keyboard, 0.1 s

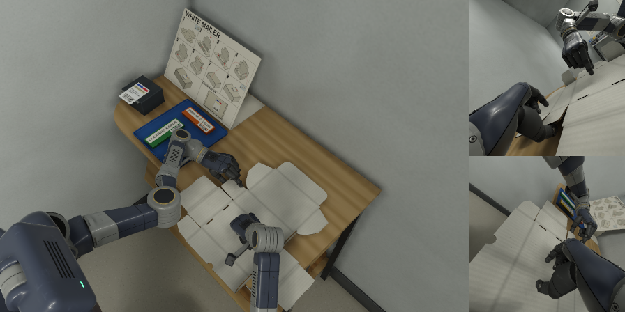R 28 1128 519, 11 99 6, -57 1 82, 25, tips 15 19 125, 15 75 125, 6 44 74, -10 40 66, -22 39 59. L -1 1129 718, 58 74 -33, -65 67 37, 25, tips 15 -19 125, 15 -75 126, 6 -44 74, -10 -40 66, -21 -39 59. Base. Camera 2019, 0 80 60, 100 0 0

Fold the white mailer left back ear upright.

R> d5 f7 w5 L> x1
